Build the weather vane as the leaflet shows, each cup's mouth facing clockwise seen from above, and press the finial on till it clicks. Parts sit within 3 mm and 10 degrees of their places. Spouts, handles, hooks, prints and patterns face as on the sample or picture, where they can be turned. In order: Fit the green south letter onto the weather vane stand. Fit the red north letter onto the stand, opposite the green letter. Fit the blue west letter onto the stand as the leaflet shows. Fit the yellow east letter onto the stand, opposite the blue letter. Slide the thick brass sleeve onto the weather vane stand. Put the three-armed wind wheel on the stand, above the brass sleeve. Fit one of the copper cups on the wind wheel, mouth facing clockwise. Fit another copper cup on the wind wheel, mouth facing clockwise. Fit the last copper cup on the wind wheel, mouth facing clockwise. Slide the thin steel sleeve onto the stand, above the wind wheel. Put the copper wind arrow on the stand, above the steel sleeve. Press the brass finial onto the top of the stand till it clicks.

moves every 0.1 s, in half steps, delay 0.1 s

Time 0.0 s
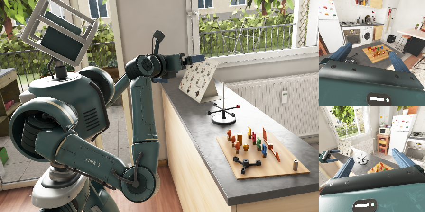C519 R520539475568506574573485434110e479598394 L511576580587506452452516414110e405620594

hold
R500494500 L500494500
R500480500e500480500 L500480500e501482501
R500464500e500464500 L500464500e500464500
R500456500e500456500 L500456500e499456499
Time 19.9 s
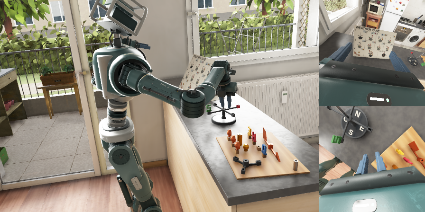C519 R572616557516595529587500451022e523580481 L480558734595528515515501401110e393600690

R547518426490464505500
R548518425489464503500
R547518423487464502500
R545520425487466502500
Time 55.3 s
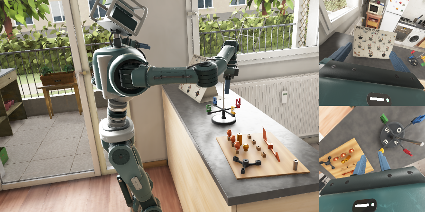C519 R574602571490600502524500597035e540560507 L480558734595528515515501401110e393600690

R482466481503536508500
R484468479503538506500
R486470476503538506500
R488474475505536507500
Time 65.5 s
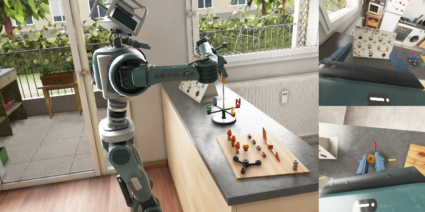C519 R579589600551581529548500412020e541559511 L480558734595528515515501401110e393600690

R500510500
R500506500
hold
hold
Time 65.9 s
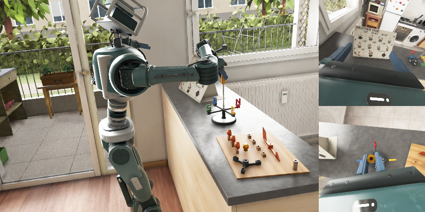C519 R579592600551581529548501412020e541560511 L480558734595528515515501401110e393600690

R500516500
R500532500
R500546500
R500552500
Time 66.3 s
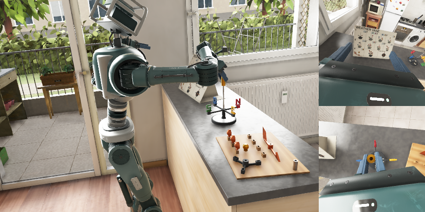C519 R579595600551581528548500413020e541561511 L480558734595528515515501401110e393600690

R500558500
R501558499
R503558500
R503560500
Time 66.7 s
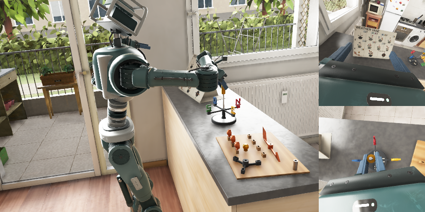C519 R579605600551581529548501413020e541567510 L480558734595528515515501401110e393600690

R503560500e497524500
R503558500e497520500
R503554500
R503548500
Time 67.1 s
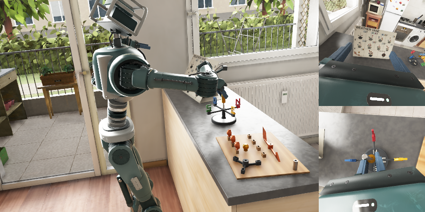C519 R578618600551581529549500413020e540573510 L480558734595528515515501401110e393600690

R503536500
R503524500
R503512500
hold
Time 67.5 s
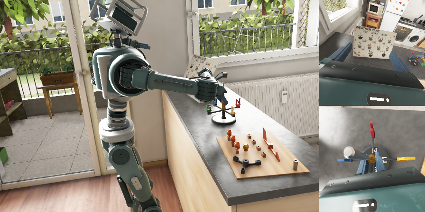C519 R578627600551581529549501413020e539577510 L480558734595528515515501401110e393600690

hold
hold
hold
R503508500500500500515
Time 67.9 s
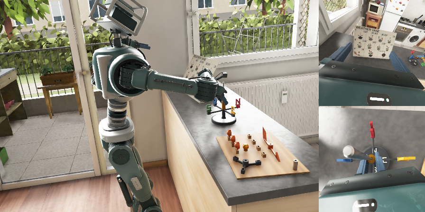C519 R578627600551581529549501413020e539577510 L480558734595528515515501401110e393600690

hold
hold
hold
hold
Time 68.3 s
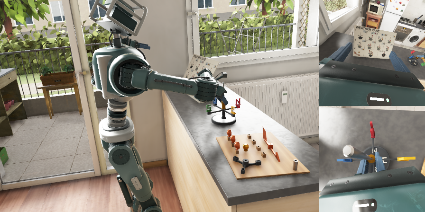C519 R578627600551581529549501413020e539577510 L480558734595528515515501401110e393600690

hold
hold
hold
hold
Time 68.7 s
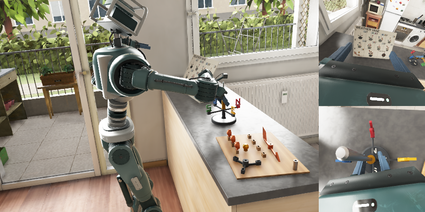C519 R579628600551581529549501413035e539577510 L480558734595528515515501401110e393600690

hold
hold
R491486495
R481470488
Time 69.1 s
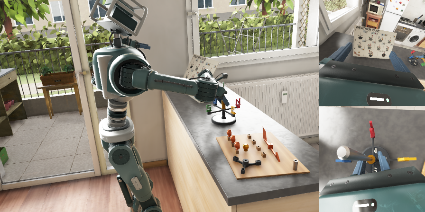C519 R579628600551581529549501413035e539577510 L480558734595528515515501401110e393600690

R472454480500502500500
R468450467500506500500
R478458436500518500500
R489474406499530501503
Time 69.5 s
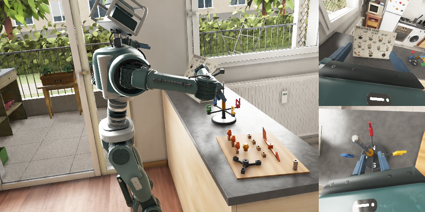C519 R574619596552581528547501412035e538574506 L480558734595528515515501401110e393600690

R497490388500536503500e471484432
R498498384500538503500
R498504384499538501500
R498508384499538501500
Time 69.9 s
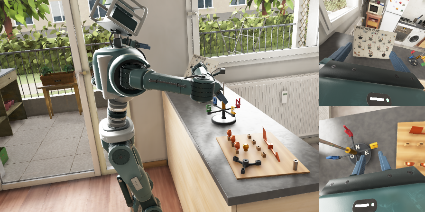C519 R572616577556581517528501404038e532571491 L480558734595528515515501401110e393600690

R498512384500538503500
R498512384500540503500
R497512385499540501500
R497514385499538501500e446488447
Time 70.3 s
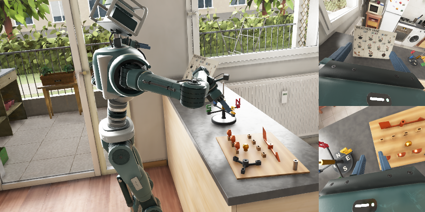C519 R572618549557582499496501400038e522571477 L480558734595528515515501401110e393600690

R499516387500538503500e446486453
R497516388500538503500e448488460
R494516391500536503500
R495516394500536503500
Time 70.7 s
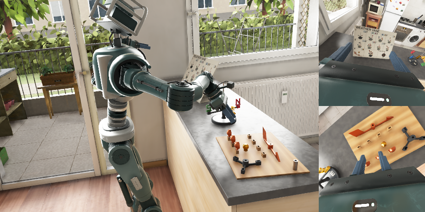C519 R572620528553583485472501404038e510568467 L480558734595528515515501401110e393600690

R496516395501536501500
R496518398501534501500
R496520401501534501500
R496522407500532503500
